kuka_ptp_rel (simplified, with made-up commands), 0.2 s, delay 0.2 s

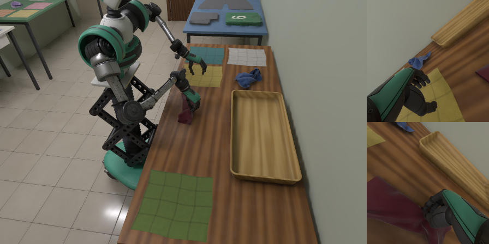R joints 34 32 -59 114 20 -87 62, 399 -56 815, -20 1 -98, 98 1 -20, 0, tips 17 46 121, 24 57 126, 3 54 124, -13 50 122, -28 53 109. L joints 16 80 -49 133 7 -52 79, 401 257 857, 17 1 -99, -99 0 -17, 49, tips 15 -15 124, 21 -79 125, 4 -79 125, -13 -80 122, -27 -81 110. Torso joints 295. Base. Camera 566 -1150 1680, -14 74 -66, 99 16 -3

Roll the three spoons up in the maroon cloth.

R: PTP_REL {A1 -0.36, A2 0.69, A3 -0.07, A4 1.83, A5 -1.20, A6 -0.18, A7 0.68}
R: SET_little({little_x 0.0, little_y -0.9, little_z 0.0})
L: GRIP(49.7)
